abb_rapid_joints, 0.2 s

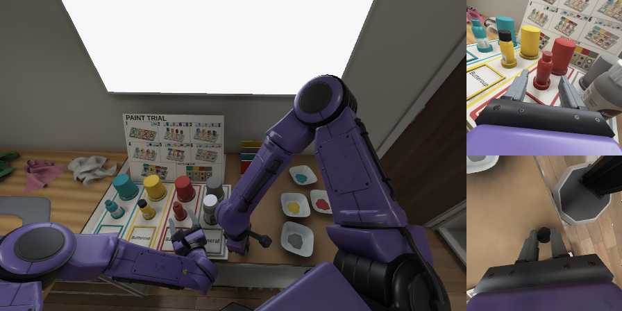R joints 123 22 29 132 -69 -51 54, 295 -174 30, -14 -15 -98, -71 71 0, 26. L joints 89 -4 45 107 -124 -125 2, 470 -20 75, 97 0 -24, 0 -100 0, 61. Torso joints 765. Base. Camera 122 -39 684, 63 -34 -70, -47 -88 0
T_ROB_R: MoveAbsJ [122.6,21.5,29.1,131.8,-68.5,-51.5,54.5], vmax, fine, tool0;
T_ROB_R: g_MoveTo 26.2;
T_ROB_L: MoveAbsJ [89.2,-3.7,44.9,107.4,-124.2,-125.2,2.3], vmax, fine, tool0;
T_ROB_L: g_MoveTo 61.0;
Set_torso [765.1];
Set_base [0.0,0.0,0.0];

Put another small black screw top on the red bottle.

T_ROB_R: MoveAbsJ [123.7,22.0,29.4,132.5,-67.4,-52.1,53.8], vmax, fine, tool0;
T_ROB_R: g_MoveTo 18.9;
T_ROB_L: MoveAbsJ [89.4,-3.8,44.6,106.8,-124.6,-124.2,1.8], vmax, fine, tool0;
